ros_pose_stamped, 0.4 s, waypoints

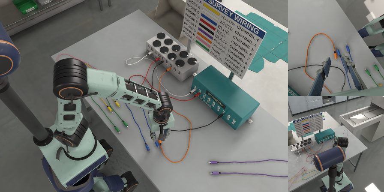R 331 -191 76, 0 0 -100, -92 40 -1, 43. Base. Camera -9 -526 1134, 33 43 -84, 78 -63 -2
pose: {position: {x: 0.3310, y: -0.1914, z: 0.0757}, orientation: {x: -0.546, y: 0.838, z: -0.003, w: 0.001}}
gripper: {position: 0.0433}
base: {forward: 0.0000, left: 0.0000, turn_left: 0.000}

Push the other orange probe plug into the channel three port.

pose: {position: {x: 0.3451, y: -0.1717, z: 0.0495}, orientation: {x: -0.514, y: 0.858, z: -0.003, w: -0.002}}
gripper: {position: 0.0157}
base: {forward: 0.0001, left: 0.0000, turn_left: 0.000}
